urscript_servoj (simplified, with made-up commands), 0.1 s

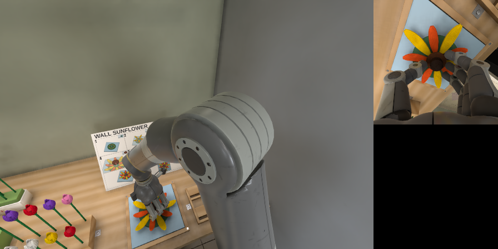R joints -37 15 1 125 -14 51 165, 377 252 65, -5 -4 -100, -76 -65 6, 44, tips 0 -33 176, 30 29 177, 0 34 178, -30 29 178. Torso joints 687. Base. Camera 26 146 751, 80 -10 -60, -13 -99 0
servoj([-0.6538, 0.2615, 0.0202, 2.1805, -0.2433, 0.8862, 2.8811])
rq_move(181)
set_thumb([0.000, -0.033, 0.176])
set_index([0.030, 0.029, 0.177])
set_middle([0.000, 0.034, 0.178])
set_ring([-0.030, 0.029, 0.178])
set_torso([0.687])
set_base([0.000, 0.000, 0.0000])

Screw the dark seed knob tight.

rq_move(182)
set_thumb([0.000, -0.034, 0.176])
set_index([0.030, 0.032, 0.178])
set_middle([0.000, 0.033, 0.178])
set_ring([-0.030, 0.032, 0.178])
set_base([0.000, 0.000, 0.0001])
